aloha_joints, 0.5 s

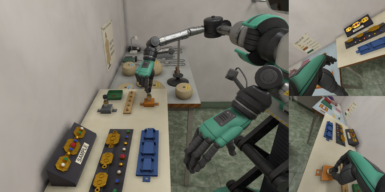R joints 107 89 -106 99 -64 57 131, 465 -398 904, -2 0 -100, 65 76 -1, 6, tips 15 32 124, 16 61 125, 7 45 63, -10 43 56, -22 42 51. L joints 57 55 -38 133 51 -98 55, 457 180 992, 0 0 -100, -100 0 0, 96, tips 15 12 123, 21 -106 124, 4 -106 125, -12 -107 122, -28 -104 102. Torso joints 227. Base. Camera 696 551 1388, -19 -86 -47, -97 24 -5
[1.003, 0.966, -0.658, 2.314, 0.882, -1.707, 0.963, 1.00, 0.015, 0.012, 0.123, 0.021, -0.106, 0.124, 0.004, -0.106, 0.125, -0.012, -0.107, 0.122, -0.028, -0.104, 0.102, 1.867, 1.554, -1.845, 1.722, -1.108, 0.997, 2.284, 0.06, 0.015, 0.032, 0.124, 0.016, 0.061, 0.125, 0.007, 0.045, 0.063, -0.010, 0.043, 0.056, -0.022, 0.042, 0.051, 0.227, 0.000, 0.000, 0.000]

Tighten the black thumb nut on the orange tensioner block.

[1.003, 0.966, -0.658, 2.314, 0.882, -1.707, 0.962, 1.00, 0.015, 0.012, 0.123, 0.021, -0.106, 0.124, 0.004, -0.106, 0.125, -0.012, -0.107, 0.122, -0.028, -0.104, 0.102, 1.857, 1.517, -1.838, 1.664, -1.031, 1.060, 2.127, 0.08, 0.015, 0.031, 0.124, 0.016, 0.062, 0.125, 0.007, 0.045, 0.063, -0.010, 0.044, 0.055, -0.021, 0.042, 0.051, 0.227, 0.000, 0.000, 0.000]
